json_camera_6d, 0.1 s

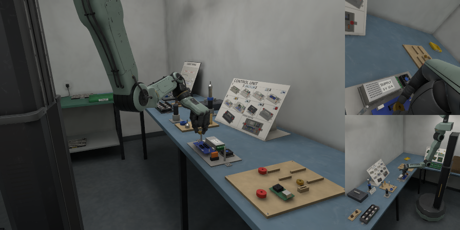R 130 72 1056, 6 96 26, 79 11 -61, 6, tips 19 38 148, 21 72 150, 8 54 76, -14 51 67. Base. Camera 1255, -5 -96 -27
{"arm": {"position": [0.130, 0.072, 1.056], "rotation": [0.614, -0.244, 0.751, 0.787, 0.112, -0.607], "gripper": 0.006, "thumb": [0.019, 0.038, 0.148], "index": [0.021, 0.072, 0.150], "middle": [0.008, 0.054, 0.076], "ring": [-0.014, 0.051, 0.067]}, "base": [0.000, 0.000, 0.000]}

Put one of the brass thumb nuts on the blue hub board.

{"arm": {"position": [0.127, 0.095, 1.077], "rotation": [0.621, -0.242, 0.745, 0.782, 0.123, -0.611], "gripper": 0.000, "thumb": [0.021, 0.051, 0.145], "index": [0.023, 0.060, 0.146], "middle": [0.008, 0.053, 0.076], "ring": [-0.014, 0.050, 0.068]}, "base": [0.000, 0.000, 0.000]}
